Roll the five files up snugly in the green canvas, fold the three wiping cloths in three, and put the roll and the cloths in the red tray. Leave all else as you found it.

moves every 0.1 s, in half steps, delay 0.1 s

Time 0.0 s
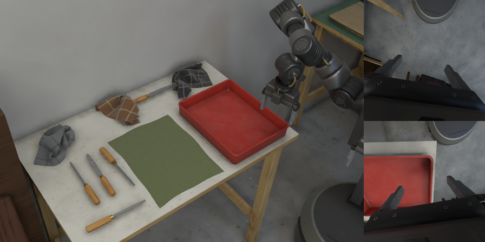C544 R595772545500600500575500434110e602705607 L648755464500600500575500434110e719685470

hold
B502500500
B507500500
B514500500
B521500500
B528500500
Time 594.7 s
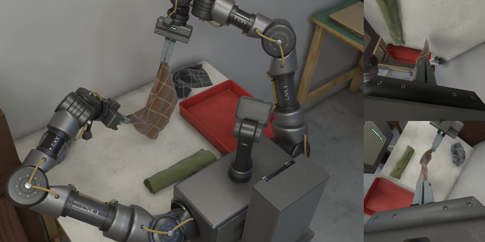C544 R493712541474592471405479522002e578680531 L463751513550573546436495577002e411723421

R498516516483532504500 L467466499484498527500
R496518516485532505500 L467468499483498529500
R496520518484532507500 L469468501483498529500
R496520518484532507500 L469468503485498529500e576418525
R494520519484532509500 L468468507485498529500e587416522
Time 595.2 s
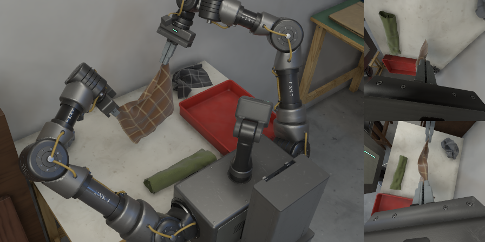C544 R492717545461586468416481551002e585683541 L455743513531588535437492577002e424705428

R491522521484532509500 L465468509485496529500e597418526
R489522522485532511500e527532553 L464470513487496530500e599430534
R486524526487532511500 L461472518489498530500e597444542
R481526531489532512500 L459476526491498531500e591458553
R476526534489530514500 L458478532493498531500e583470560
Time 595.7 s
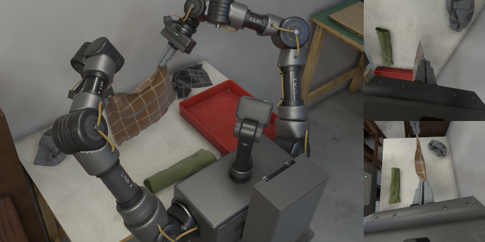C544 R489723551445578470435483574002e592691554 L446735516507597525438485577002e447687435

R476524534491528514500 L460480534494498527500e569482558
R478522532493524515500 L462484534497498524500e556490553
R482516527495520511500 L469488528498500520500
R486512517498514510500 L479492520498500516500
R492504508 L488496510
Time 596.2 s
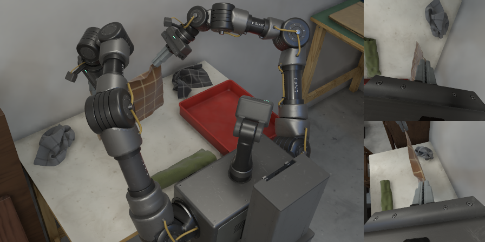C544 R484729559431569478455482587002e596698562 L437731524487597521441476577002e464683448

hold
hold
hold
hold
hold
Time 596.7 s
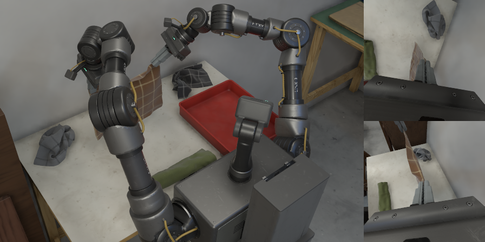C544 R483729560430568480456481588002e597698563 L436731524485597520442474577002e465683450

hold
hold
hold
hold
hold
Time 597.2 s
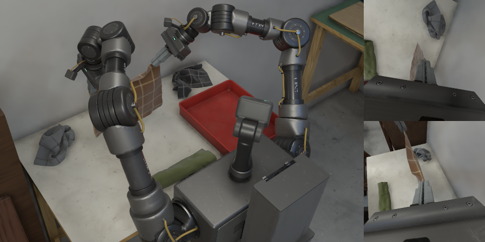C544 R483729560430568480456481588002e597698563 L436731524485597520442475577002e465683450

hold
hold
hold
hold
hold
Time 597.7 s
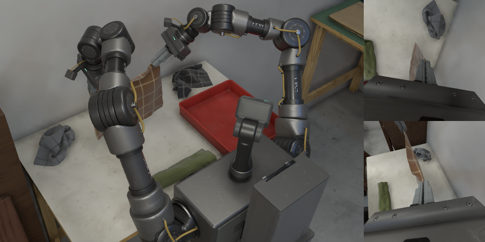C544 R483729560430568480456481588002e597698563 L436731524485597520442475577002e465683450

hold
hold
hold
hold
hold
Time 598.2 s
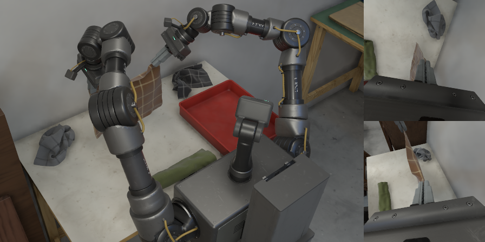C544 R483729560430568480456481588002e597698563 L436731524485597520442475577002e465683450

R492502506498502502500 L491502504
R483504513497502505500 L481504510502500502500
R472510523496502507500 L469508520
R465512529496502509500 L459512526503500503500
R462516534493502511500 L455516529
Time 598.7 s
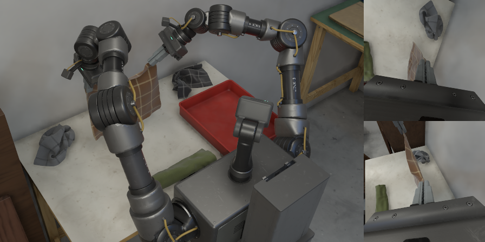C544 R480730563427565479458482589002e595700565 L432732527484596521442474577002e465684453

R459518536493504513500 L452520530503500503500
R461522536495504513500 L454522533503500503500
R463522539495504511500 L459524536503500503500
R465524539496502509500 L463524537503500503500
R467526540496504509500 L465526539505500503500
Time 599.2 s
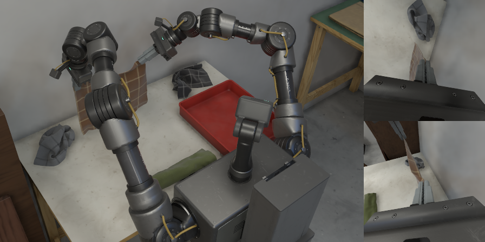C544 R470735572421557478462482591002e589708572 L421737535482596523442471576002e461690461

R468526540498504510500 L467526540505500503500
R473526539498504508500 L469526538503500503500
R474524535499504506500 L474524535503500503500
R477524530499504506500 L478524532503500503500
R483526523 L482526525503500503500
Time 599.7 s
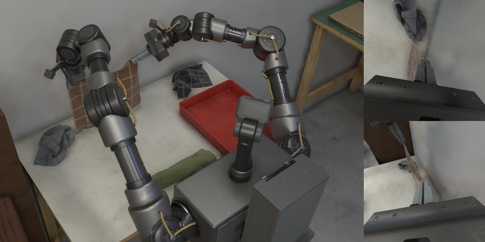C544 R462742582417551479465482592002e583716576 L413744545480594526443467575002e458697470

R488528516 L486528515e482522515
R500526502498498500500 L498528502500500500500
R507524487498496500500 L509522488497500497500
R515518479496494499500 L515518479495500497500
R517514477497494497500 L517514477493500494500
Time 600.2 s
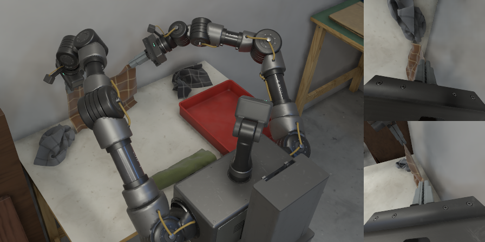C544 R461749583417550477465483592002e582721579 L412751546481595526443468576002e454701472

R519514480497494497500 L517514477493500494500
R515516479497494497500e514498501 L517514479495500495500
R515516481497494497500 L515514479495500497500
R515516481498494498500 L515514479495500497500
R515516481498496498500 L515516481495500497500
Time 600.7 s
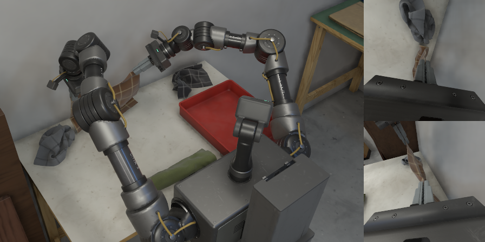C544 R465753577419551471459486590002e585721580 L416754541484597521442474577002e451700468

R514518483496496499500 L514518483497500497500
R514518483496496499500 L512518482497500497500
R514518483498496498500 L512518482497500497500e491494484
R514518483498496498500 L512518482495500495500e493494484
R512520482499496496500 L514520483
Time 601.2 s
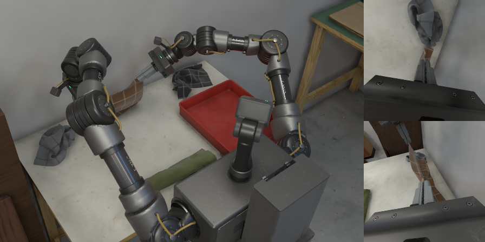C544 R469757573421552468456489589002e588723581 L419759536487598517441478578002e448699463

R512522482501496494500 L514520485497500497500
R512522484504496493500 L512522484497500497500
R512522484501496494500 L510522484497500497500
R511520486501496494500 L512522484497500497500
R509522486499496496500 L511522486497500497500
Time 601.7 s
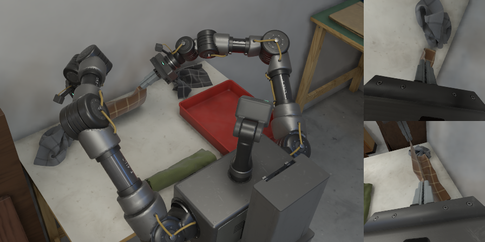C544 R472763569424556465453490588002e589723581 L422764532489598515441482579002e445699460

R509522486 L509522488497500497500
R509520488498496500500 L508520490497500497500
R508516492 L507518489497500497500
R506514493498498498500 L506514491
R503510497 L503510495498500498500
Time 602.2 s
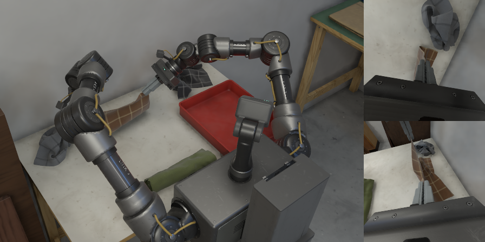C544 R474768566426557463450491586002e590725582 L424770529491599512440485579002e441700458

hold
R500502500
hold
hold
hold
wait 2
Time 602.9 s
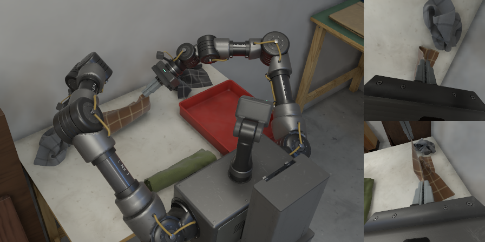C544 R474769566427557463450492586002e590726583 L425770529492599511440486579002e441701458

hold
R503494497500498502500 L503494497
R506486493 L506488493
R508478490498500502500 L508480490
R509474486 L509474486
R512472484498500502500 L512472484
R514472483 L514472483
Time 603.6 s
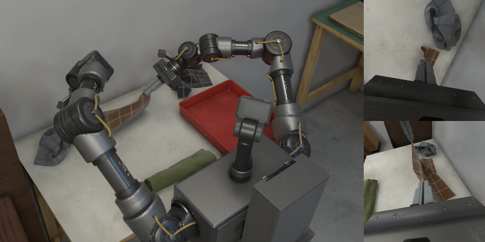C544 R475765564426556462450492586002e592725582 L426767527492599511440486579002e442699456

R515474481498500502500 L515472481
R515474479499500504500 L515474479
R515476477 L515476477498500500500
R518476475498498502500 L517478477
R517478477496496499500 L517478477496500499500
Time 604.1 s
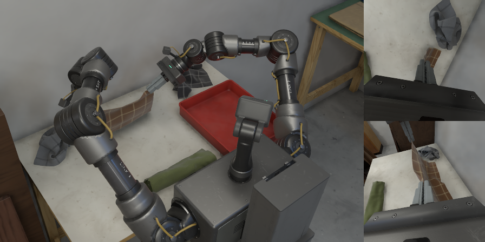C544 R479759559425554461450492586002e597722581 L430760522492599511440486579002e444695451

R519480478496496499500 L518480475497500497500e521478480
R520484474496496499500 L520484474497500497500e524476477
R521490472e518492494 L523488472497500497500e516480475
R521498472498496500500 L521496472497500497500
R520506474 L519506471
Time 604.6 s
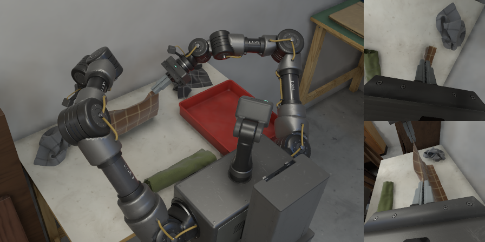C544 R484754553426553458448495585002e601721580 L435756516493599509440489579002e448690446

R518512475 L518514475
R515514479498498500500 L517516479498500498500
R512514484 L512514484
R508512490 L507510489
L503506495498500500500
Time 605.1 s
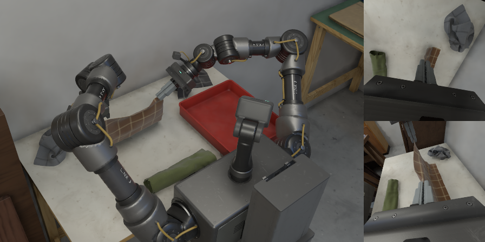C544 R488757547427553456446496584002e604722581 L439758510495600508440491579002e444690441

hold
hold
hold
hold
hold
R497500503 L497502503
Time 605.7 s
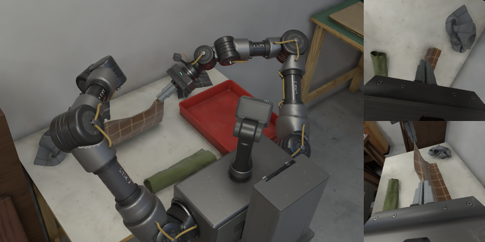C544 R489758546427553456446496584002e605722581 L439759509495600507440492580002e444690440

R494500509500498500500 L492504508498500500500
R488502516498496498500 L486508515497500497500
R485504523 L485510521
R484506525498498500500 L483512523498500498500
R483506523498498500500 L481514522498500500500
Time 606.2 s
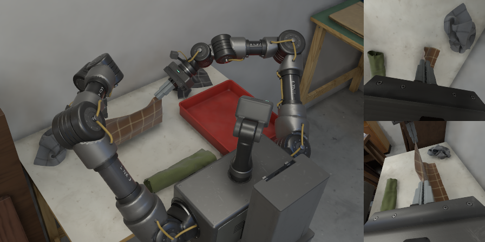C544 R486758550429553454444497583002e602723581 L437761513496600505440494580002e444691444

R483508523 L483516523498500500500
R483512523500498498500 L483520523498500500500
R485518523 L483522523498500498500
R485520519 L485522521
R485522519500498500500 L485522519
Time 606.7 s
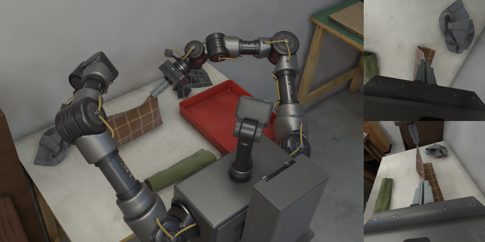C544 R482761555430553453443498582002e598725583 L432765518497600503440496580002e444695452

R486524517 L486520517
R485526519500500498500 L485522519
R485524519e482502500 L485522519
R485524519500500498500 L485522519
R485522519502500498500 L486522517
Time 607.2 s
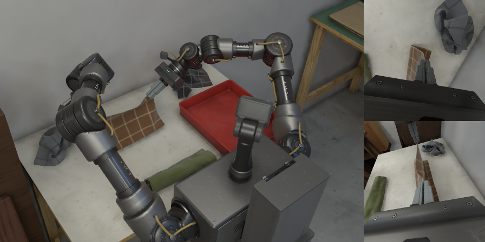C544 R478767561431554452443498582002e593727584 L428771524498600503440496580002e443699457

R485524519 L485524519
R485524519502502498500 L485522519
R485524519503502497500 L485522519502500502500
R487522520505504497500 L485522519503500503500
R485522519507504497500 L485524519503500503500
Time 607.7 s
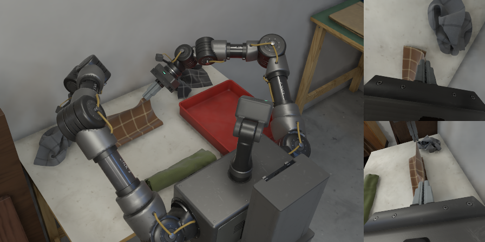C544 R474773566431556454443497582002e588729584 L425777529497600504440495580002e442703462

R485522519507504497500 L485524519503500503500
R486522517507504497500 L488522518505500503500
R488520516505504497500 L488520516505500503500
R491514512505504497500 L492514510503500503500
R494510509 L494510509502500502500
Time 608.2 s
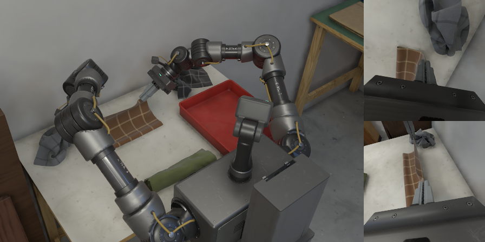C544 R471779570431560460446494584002e584730584 L421783533495600508440491580002e439707465

R497506503502502498500
hold
hold
hold
hold
R503504497502502500500 L503504497503500503500
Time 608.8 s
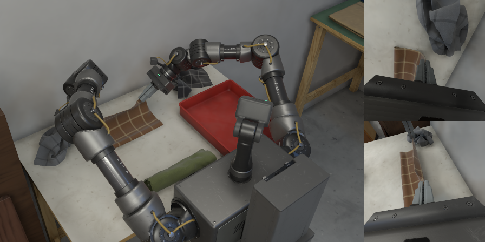C544 R470780571431561461447494585002e583729583 L421784534494599508440490579002e439708466

R508508492504504501500 L506506493507500506500
R511512486508506500500 L509510486512500509500
R514514483510510500500 L510512482516500510500
R515518479510510500500 L513514480518500512500
R515520477510510500500 L515514481518500512500
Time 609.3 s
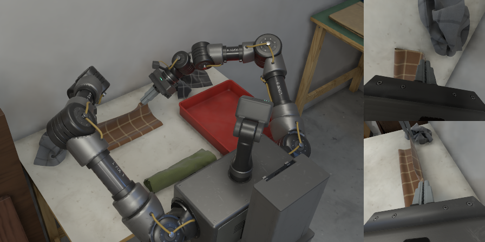C544 R472782569429563468451489586002e586728583 L422786532488598516441480578002e434708458

R517522479510510500500 L517516479518500512500
R517522479510510500500 L517518479518500512500
R517520477510508500500 L515518479516500512500
R517520477510508500500 L515518479516500512500
R517522479508508500500e503492497 L517520479514500511500
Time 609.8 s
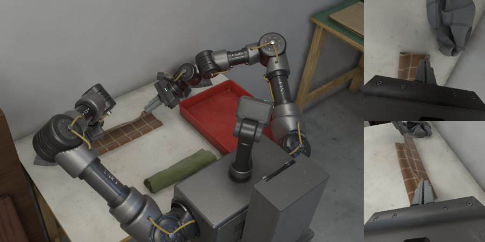C544 R476787564427565478458482589002e589727583 L426790527479593529444464574002e428708448

R517522479508508500500e499490496 L517520479514500511500
R515518479506508499500e499492496 L515518481512500511500
R513516480506506501500e498496498 L512516482512500509500
R509512486504504501500 L509512486509500506500
R508508490504502501500 L507510489507500504500
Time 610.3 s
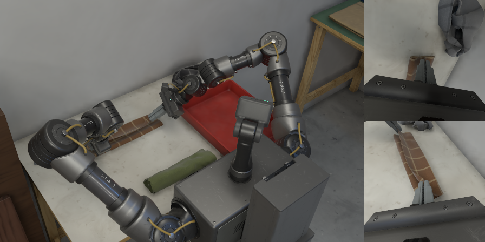C544 R480793558425566489464475590002e589725582 L430795522469586541448449569002e426709445

hold
R503502497
R500500500
hold
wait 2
R503500497500500500515 L503498497500500502515
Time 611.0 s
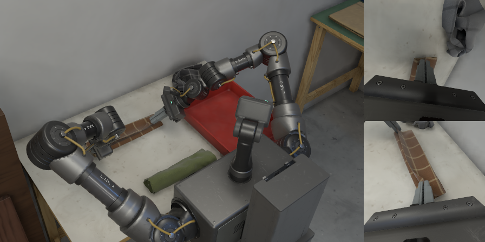C544 R481794557425566490465474590002e589725582 L431796520468584544449446567002e425709444

R503498495500500500516 L505498495500500502516
R505496495 L506498493
R505496495 L503498495
R503498495 L503496495
R503498495 L503496495
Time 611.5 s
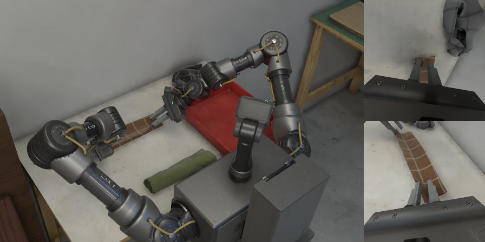C544 R482793555425565490465474590018e589725582 L432796519467584543450445567018e425709444

R505496497 L506496493
R509492498 L506494491
R513488497 L509490488
R517484496500500500504 L510486484
R519482496 L512484482
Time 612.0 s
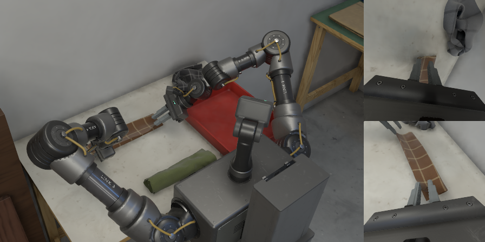C544 R484792555425566490465474590018e591724582 L433794517467584543450446567018e426707442

R521482499 L512482482500500500505
R520480500 L510482484
R520478504 L505480487500500500503
R517478508 L502478492
R516478510500502498500 L499476496
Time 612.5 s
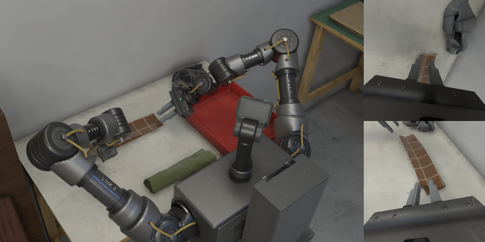C544 R489787555425565490465474590022e597721581 L436790513467584544450445567023e427704438

R517476514 L497474497
R517474514503502497504 L497472497500502498500
R519472517504504493500e518470482 L497470497
R521470517504508491503e515464477 L495468497498502498504
R522468519505510489500e514462474 L493466496
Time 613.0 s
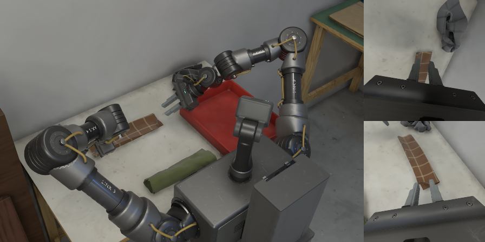C544 R494780559427568493467473590026e603717578 L435782512468584544450446567021e428702433

R524468522505512487500e510460472 L493462496498502498505
R525468526506514483500 L493456496500504498500
R524466528507516479504 L489454495500504498500
R524464530507518477500 L487452495499504496500
R524464532510520476500 L489454495499504496503
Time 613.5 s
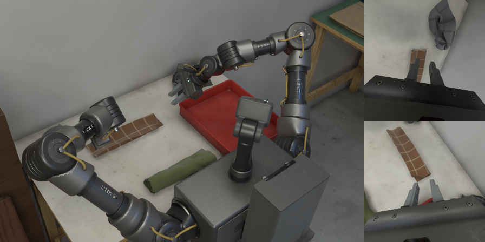C544 R500772565437578505474473593029e605707571 L433772511471585544451447569026e428700426

R520468531510520476500 L488458497499504496500
R516472528509518479503 L491464496498504498500
R511480523506514483500 L490472498500504498500e505492485
R508486518505510487500 L494478499500502498500
R504492509 L498488500
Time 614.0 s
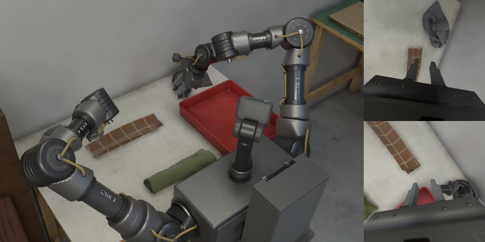C544 R504765572454587518483471594032e600697561 L430763510476586545452449571029e429699421

R502498502 L500496500500500500504
hold
hold
L500500500500500500497
hold
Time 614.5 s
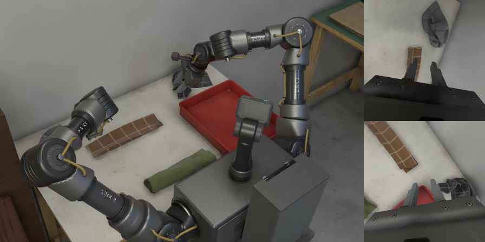C544 R505764573456587520484470594032e598695560 L430762510476586545451450571033e429698420

hold
R511498507498498500500 L503498505498508502500
R524494512498496502504 L506498510497516505500
R538490521495494503500 L511496515496524507500
R550488525495492505500 L516494520493530511503
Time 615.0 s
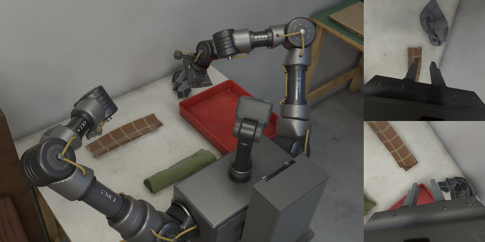C544 R508763574455587518482471594034e601696561 L430762511477586545458450575030e430698420

R555486529494492507500e571542530 L519494523493534513500
R559486530494490507500e573548531 L521494525495536513504
R560488532493490505500 L521494527497538514500
R559486530493490505500 L520496529497538514500
R559486530493490505500e560542514 L521496527497538514500
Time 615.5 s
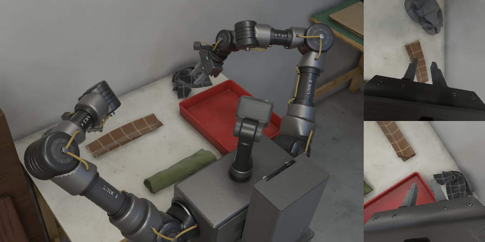C544 R522760582449586509476476594036e619705567 L435760518482586547489451586034e431698424

R559486530495490505500e557544513 L522496530499538514503
R560488532493490505500 L524498532499538514500
R559484530493490505505 L524498532499538512500e506496518
R559484530495490505500e542532503 L526498532501538513500
R559486530495492505503e538536506 L527498533504540511500
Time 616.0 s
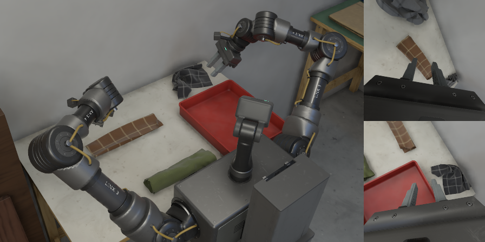C544 R537756589445583499468480593040e633714569 L441759525488585551524453585037e432697429

R559488530493492505500e533528501 L529498535504540511500
R557488531493490505500e528514494 L527498537504538511506
R553486528495490505500 L528500539504538509500
R548488523495492505500 L530500540505540507503
R539490519495494503500 L532500542505540505500
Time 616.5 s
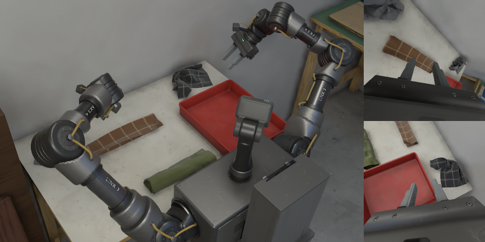C544 R552753597441580491462482591039e641720568 L448759535499583556555454569043e432698435

R528494514496496501500 L532500542505540505500
R513496507 L533502544507540506500
L533504546507540504500
L534508549509538504500
R500500500 L534510549509538504503e501516539
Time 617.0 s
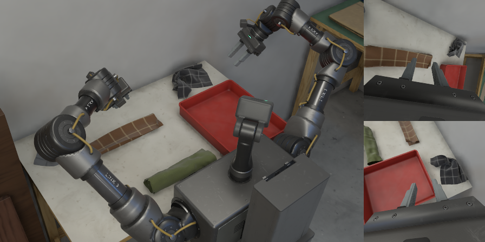C544 R557752599440579487460484590039e643721568 L457760546515581557578455543040e431702443

L536510551511538505500e503518542
L536512551512538503500e503522544
L535514553514538503500
L534516551514538503500
L535516553514538503500
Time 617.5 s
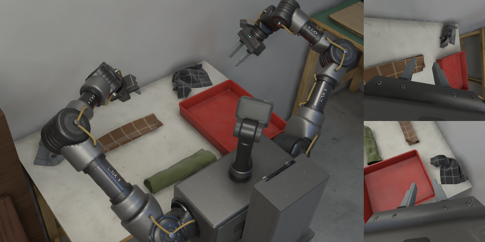C544 R557752599440579487460484590039e643721568 L466763559532576557589455510043e432707454

L537516553514538503500
L537518553516536504505
L538520551516536504500
L538522551516536504497
L538524551516536504500
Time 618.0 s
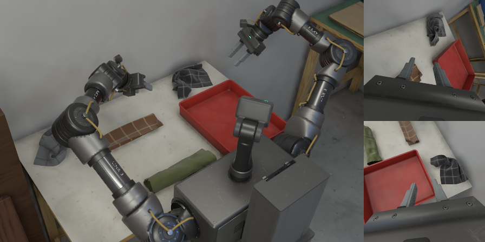C544 R557752599440579487460484590039e643721568 L475768573548571553588459475048e435715468

L538526550518534502500
L538526550518534502508
L539528548518534502500
L541530546520534502500
L541530544520532500500
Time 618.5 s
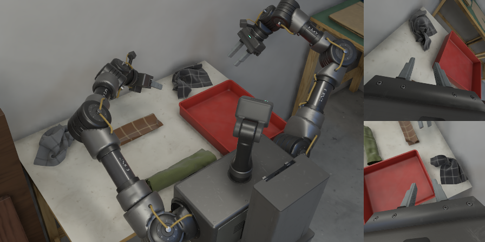C544 R557752599440579487460484590039e643721568 L485775586561564546576468444048e441726483

L542530542520530500500
L543534538523530499500
L542536534523528499500
L539540527525526499500
L536542522526522502500
